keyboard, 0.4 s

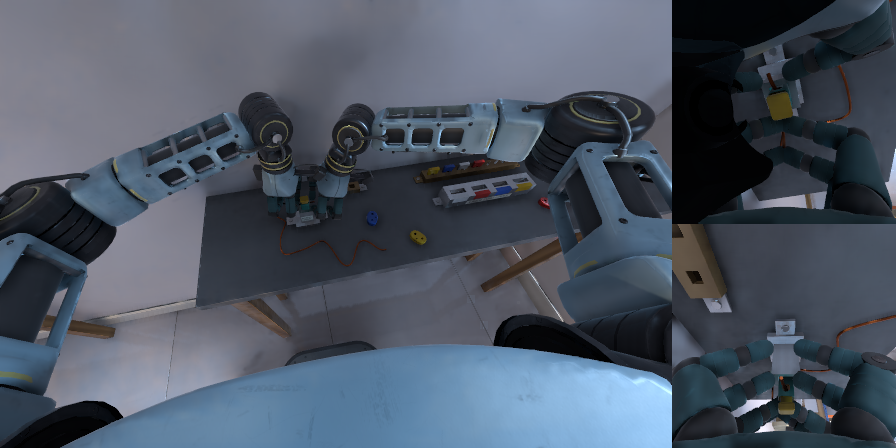R -42 469 340, -34 94 -7, 20 0 -98, 17, tips 18 -16 109, 19 16 109, -19 16 109, -19 -17 109. L -110 451 331, 0 100 0, -6 0 -100, 0, tips 19 4 110, 19 -6 110, -19 -5 111, -19 5 110. Base. Head -10 58. Camera 1358, 0 85 53, 100 0 0

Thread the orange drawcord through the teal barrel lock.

R> x11 thumb 0 6 0 index 0 -5 0 middle 0 -5 -1 ring 0 5 -1 L> thumb 0 8 11 index 0 -10 18 middle 0 -10 18 ring 0 9 17
